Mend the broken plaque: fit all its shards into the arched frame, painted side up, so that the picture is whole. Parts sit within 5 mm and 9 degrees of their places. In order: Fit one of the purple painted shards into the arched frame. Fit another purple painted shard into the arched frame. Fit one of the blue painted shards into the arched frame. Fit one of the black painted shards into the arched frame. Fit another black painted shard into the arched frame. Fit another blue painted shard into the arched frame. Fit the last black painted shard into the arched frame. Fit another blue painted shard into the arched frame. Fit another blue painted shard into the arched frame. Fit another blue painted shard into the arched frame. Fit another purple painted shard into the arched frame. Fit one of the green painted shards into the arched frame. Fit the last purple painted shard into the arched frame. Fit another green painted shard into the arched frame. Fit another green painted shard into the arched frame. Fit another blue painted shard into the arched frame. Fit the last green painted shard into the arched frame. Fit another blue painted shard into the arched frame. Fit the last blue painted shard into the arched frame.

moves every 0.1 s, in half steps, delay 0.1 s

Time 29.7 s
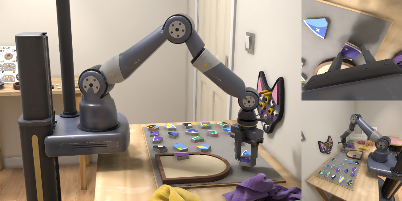C515 R587640564501600500561500421059e528523577

R431470535500414502500
R425486538500406500500
R423496538500402500500
R421498537500400500500
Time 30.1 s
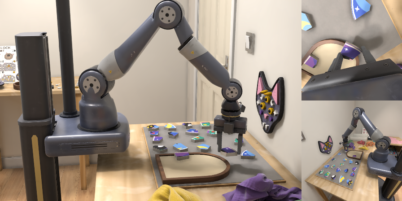C515 R573634572501600500597499474059e520512581

R423498538500400502500
R425498538500402500500
R429504535500410500500
R436510530500420500500
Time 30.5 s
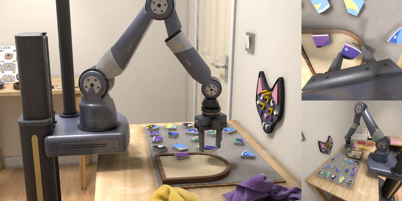C515 R556634580501600500589499545059e513504585

R456514521500442500500
R474514512500464500500
R487510506500482502500
R494504501
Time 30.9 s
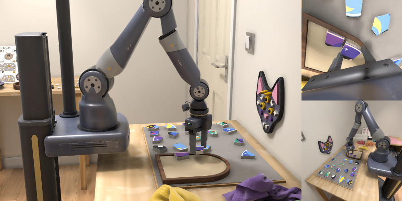C515 R548638584500600500566500575059e511502588

hold
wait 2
R498502500
R498508500
R498512500
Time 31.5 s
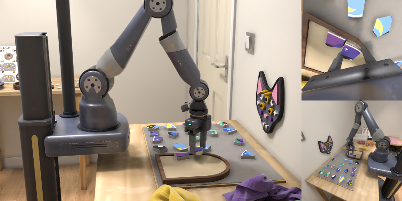C515 R548638584500600500565500576059e512503588

R498512500
R498510500
R496508501
R496506501
